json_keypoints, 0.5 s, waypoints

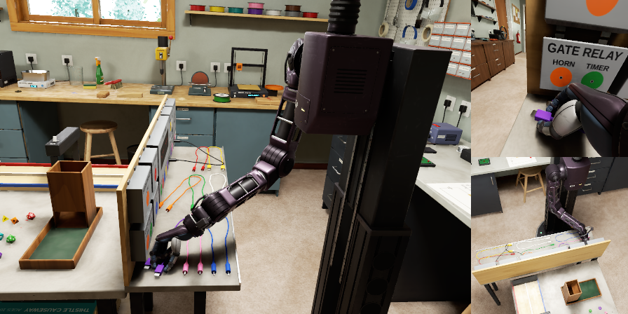R 456 91 12, 23 52 -82, 96 -28 8, 10, tips 15 24 104, 13 57 105, 5 36 62, -8 34 55, -18 33 50. Base. Camera 358 810 611, -10 -92 -38, -100 8 6
{"arm": {"points": [428.4, 27.9, 110.7, 441.3, 94.7, 10.7, 469.9, 86.3, 13.2], "thumb": [15.4, 23.9, 104.4], "index": [12.6, 56.6, 105.2], "middle": [5.5, 36.2, 62.3], "ring": [-8.3, 33.8, 55.4], "little": [-17.8, 33.0, 50.2]}, "base": [0.0, 0.0, 0.000]}

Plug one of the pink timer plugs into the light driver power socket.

{"arm": {"points": [431.0, 27.7, 107.3, 448.7, 92.5, 7.4, 467.8, 86.8, 9.1], "thumb": [12.7, 29.8, 103.7], "index": [13.7, 47.9, 104.4], "middle": [5.4, 36.5, 61.7], "ring": [-8.4, 33.8, 55.2], "little": [-17.6, 33.1, 50.0]}, "base": [0.0, -0.1, 0.000]}
